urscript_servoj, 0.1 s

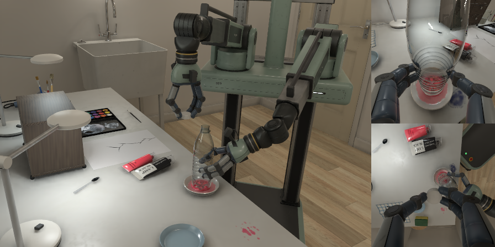R joints 6 101 139 0 -100 -141, 598 -231 261, 1 0 -100, -70 71 -1, 21, tips 0 -19 145, 12 18 146, -12 19 146. L joints -17 67 102 69 -51 -6, 573 -171 80, 25 -83 -50, -96 -28 0, 55, tips 0 37 145, 12 -35 146, -12 -35 146. Torso joints 632. Camera 1498 0 623, -89 -23 -39, -26 97 2
servoj([0.1093, 1.7580, 0.139, -0.0014, -1.7510, -2.4583]) # right
rq_move(213) # right
set_thumb([0.000, -0.019, 0.145]) # right
set_index([0.012, 0.018, 0.146]) # right
set_middle([-0.012, 0.019, 0.146]) # right
servoj([-0.2897, 1.1778, 0.102, 1.2044, -0.8907, -0.1067]) # left
rq_move(144) # left
set_thumb([0.000, 0.037, 0.145]) # left
set_index([0.012, -0.035, 0.146]) # left
set_middle([-0.012, -0.035, 0.146]) # left
set_torso([0.632])

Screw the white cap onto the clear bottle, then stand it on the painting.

servoj([0.0508, 1.7575, 0.123, 0.0022, -1.7534, -2.5597]) # right
rq_move(243) # right
set_thumb([0.000, 0.007, 0.132]) # right
set_index([0.012, -0.002, 0.138]) # right
set_middle([-0.012, -0.003, 0.138]) # right
rq_move(174) # left
set_thumb([0.000, 0.017, 0.141]) # left
set_index([0.012, -0.019, 0.143]) # left
set_middle([-0.012, -0.019, 0.143]) # left
